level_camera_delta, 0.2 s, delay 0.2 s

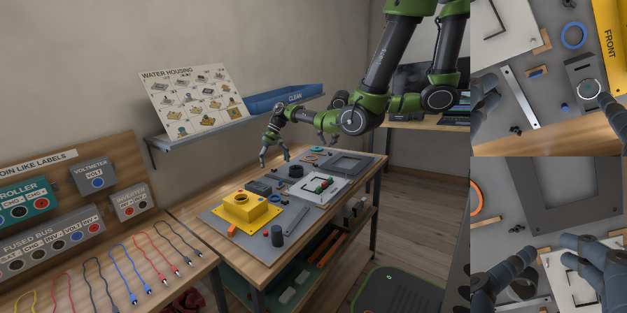R 433 416 1126, 0 100 0, 52 0 -85, 23, tips 0 -21 145, 12 20 147, -12 20 146. L 123 412 965, 2 100 1, -96 2 -26, 104, tips 0 61 146, 12 -60 147, -12 -60 146. Base. Camera 586, -5 35 94, 99 16 0

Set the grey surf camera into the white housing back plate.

R500548500500500500501t500501500i500499500m500500500 L500548500500500500501t500500500i500500500m500500500 B500500500
